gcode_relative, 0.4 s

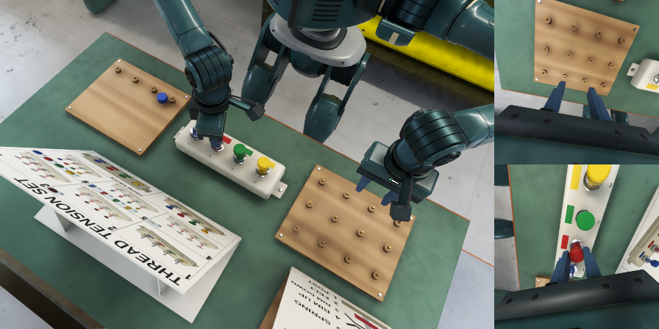R 451 -11 96, 0 0 -100, 90 44 0, 25. L 406 329 129, -1 0 -100, 1 -100 0, 42. Base. Camera 734 225 706, -38 -21 -90, -53 85 3

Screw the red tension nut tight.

T1 G91 G1 X0.0 Y0.3 Z-0.2 A0.1 B0.0 C-0.2 S36.7
